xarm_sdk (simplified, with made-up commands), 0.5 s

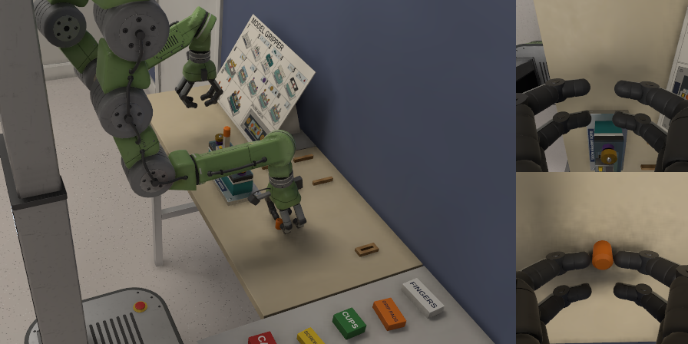R 459 -202 13, 21 1 -98, 0 100 1, 21, tips 19 -18 131, 18 19 131, -18 19 130, -18 -19 130. L 387 249 121, 0 0 -100, 100 -3 0, 22, tips 18 19 131, 18 -19 131, -18 -18 130, -18 19 130. Base. Camera -173 -1188 1050, 38 70 -60, 90 -42 8
right.set_servo_cartesian([459.2, -202.3, 13.1, 179.7, 11.9, 180.0])
right.set_gripper_position(141)
right.move_thumb(18.6, -17.8, 130.8)
right.move_index(18.4, 19.1, 131.0)
right.move_middle(-18.4, 19.3, 130.4)
right.move_ring(-18.4, -19.2, 130.5)
left.set_servo_cartesian([386.5, 249.0, 121.2, 180.0, 0.2, 88.0])
left.set_gripper_position(148)
left.move_thumb(17.9, 18.8, 130.6)
left.move_index(18.4, -19.1, 131.0)
left.move_middle(-18.4, -18.4, 130.3)
left.move_ring(-18.4, 19.2, 130.3)
base.move(0.0, 0.0, 0.0)

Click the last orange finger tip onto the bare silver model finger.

right.set_servo_cartesian([459.5, -202.1, 12.9, 179.7, 11.9, 180.0])
right.set_gripper_position(125)
right.move_thumb(18.6, -18.8, 130.0)
right.move_index(18.4, 15.7, 130.1)
right.move_middle(-18.4, 10.0, 130.4)
right.move_ring(-18.4, -9.9, 130.5)
left.set_servo_cartesian([386.5, 249.1, 121.1, 180.0, 0.3, 88.0])
left.move_thumb(18.0, 18.8, 130.6)
left.move_index(18.4, -19.0, 131.0)
left.move_middle(-18.4, -18.1, 130.4)
left.move_ring(-18.4, 19.3, 130.3)
base.move(0.2, 0.1, 0.0)
